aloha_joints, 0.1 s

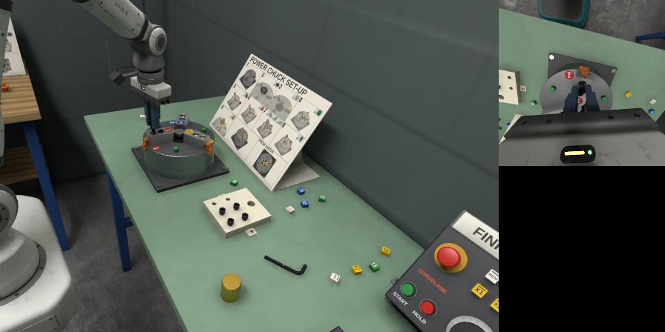R joints -28 16 111 0 52 -165, 474 215 1016, 1 0 -100, -22 98 0, 13. Torso joints 493. Base. Camera 146 -556 1474, 55 60 -58, 79 -61 12
[-0.481, 0.284, 1.946, -0.005, 0.903, -2.876, 0.12, 0.493, 0.000, 0.000, 0.000]

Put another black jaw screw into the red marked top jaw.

[-0.481, 0.290, 1.948, -0.005, 0.896, -2.876, 0.00, 0.493, 0.000, 0.000, 0.000]
